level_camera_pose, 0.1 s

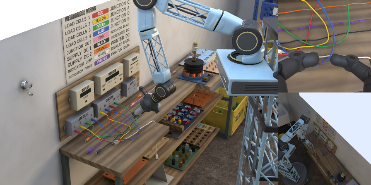R 8 1109 1932, -47 77 43, 66 -1 75, 18, tips 0 -22 158, 30 125 157, 0 20 160, -30 122 159. Base. Camera 2041, 0 45 89, 100 -1 0
R502777733453577543566499575018t500500500i500500500m500500500r500500500 B500500500

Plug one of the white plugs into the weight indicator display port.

R505777736461578549578499563017r500503497
